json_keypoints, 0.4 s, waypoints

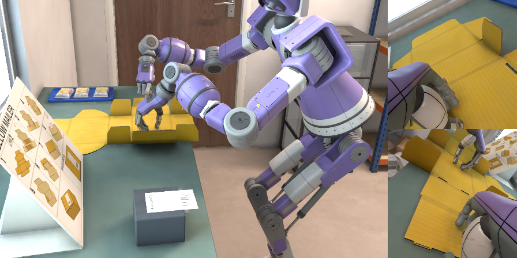R 549 -237 826, 1 6 -100, 21 98 6, 29, tips 16 16 107, 16 77 107, 6 44 75, -10 40 66. L 553 45 840, -10 -16 -98, -99 0 11, 20, tips 15 -29 125, 21 -64 125, 4 -64 125, -12 -65 122. Base. Camera 613 1393 1480, -14 -89 -44, -99 14 2
{"right": {"points": [547.7, -244.1, 945.9, 544.2, -260.7, 824.6, 554.4, -212.9, 827.6], "thumb": [15.9, 16.5, 107.0], "index": [16.3, 77.4, 107.4], "middle": [6.0, 43.5, 74.6], "ring": [-10.3, 40.0, 66.3]}, "left": {"points": [565.2, 64.2, 957.9, 532.9, 45.0, 842.2, 572.7, 45.0, 838.0], "thumb": [14.5, -29.0, 124.8], "index": [20.8, -64.2, 125.2], "middle": [4.1, -63.8, 124.7], "ring": [-12.5, -64.9, 121.8]}, "base": [0.0, 0.0, 0.000]}

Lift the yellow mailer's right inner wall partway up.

{"right": {"points": [550.7, -231.5, 934.6, 547.7, -248.5, 813.3, 558.3, -200.4, 816.4], "thumb": [16.4, 16.4, 107.0], "index": [15.9, 77.8, 108.2], "middle": [6.0, 43.3, 74.5], "ring": [-10.3, 40.0, 65.5]}, "left": {"points": [565.9, 63.7, 939.0, 525.8, 43.5, 825.3, 572.5, 42.6, 818.7], "thumb": [14.7, -29.0, 124.8], "index": [20.8, -65.0, 125.1], "middle": [3.3, -78.6, 130.6], "ring": [-12.6, -74.0, 124.7]}, "base": [-0.1, -0.4, 0.000]}
